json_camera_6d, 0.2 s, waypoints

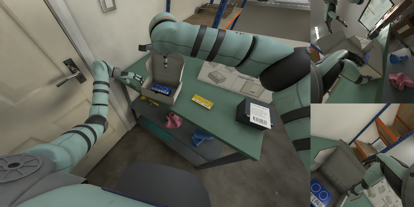R 60 -211 470, 12 35 93, 28 -91 31, 81, tips 13 -10 103, 18 89 104, 3 89 105. L -103 -109 614, 48 51 72, -88 30 37, 40, tips 13 -13 104, 18 -65 105, 4 -67 105. Base. Camera 500, -3 -59 -81
{"right": {"position": [0.060, -0.211, 0.470], "rotation": [-0.953, -0.225, 0.204, 0.281, -0.910, 0.305], "gripper": 0.081, "thumb": [0.013, -0.010, 0.103], "index": [0.018, 0.089, 0.104], "middle": [0.003, 0.089, 0.105]}, "left": {"position": [-0.103, -0.109, 0.614], "rotation": [0.024, 0.811, -0.585, -0.879, 0.296, 0.374], "gripper": 0.040, "thumb": [0.013, -0.013, 0.104], "index": [0.018, -0.065, 0.105], "middle": [0.004, -0.067, 0.105]}, "base": [0.000, 0.000, 0.000]}

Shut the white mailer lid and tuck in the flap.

{"right": {"position": [0.059, -0.236, 0.443], "rotation": [-0.953, -0.228, 0.200, 0.299, -0.816, 0.495], "gripper": 0.081, "thumb": [0.013, -0.010, 0.103], "index": [0.018, 0.089, 0.105], "middle": [0.003, 0.090, 0.105]}, "left": {"position": [-0.103, -0.105, 0.621], "rotation": [0.023, 0.805, -0.593, -0.888, 0.289, 0.358], "gripper": 0.025, "thumb": [0.013, -0.013, 0.104], "index": [0.018, -0.065, 0.105], "middle": [0.004, -0.057, 0.105]}, "base": [0.000, 0.000, 0.000]}
